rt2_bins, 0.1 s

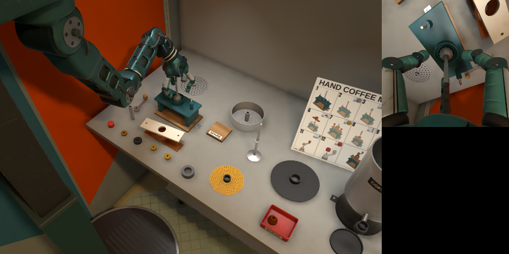R 510 90 912, 1 0 -100, -57 82 0, 67, tips 0 -42 152, 37 21 152, -36 21 152. Base. Camera -157 -611 1774, 48 45 -75, 67 -74 -2

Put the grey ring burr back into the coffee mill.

0 128 128 128 128 128 128 134 128 128 128 128 128 128 128 128 128 128 128 128
